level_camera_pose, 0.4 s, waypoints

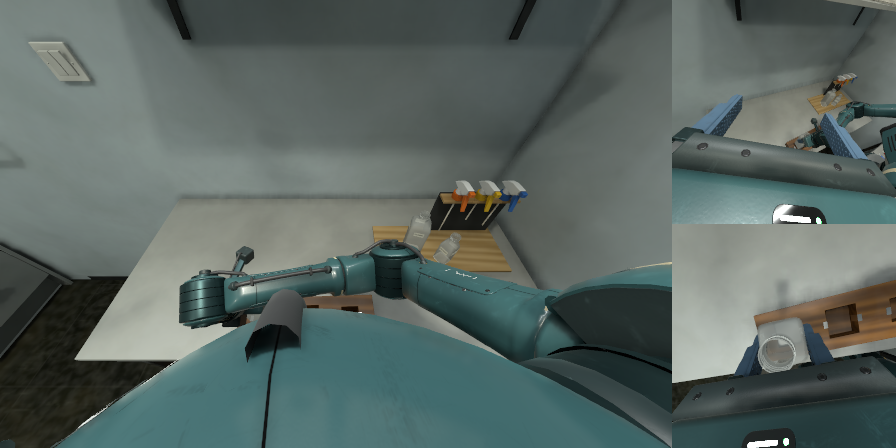R -190 511 201, -1 93 36, 100 0 1, 51. L -452 35 153, 49 42 76, 83 2 -55, 110. Base. Head -11 50. Camera 655, 0 76 65, 100 0 0
R453628300499593536600500501051 L387509288549542576583502445110 B500500500 E500500

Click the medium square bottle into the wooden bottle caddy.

R452630300499593536600500503041
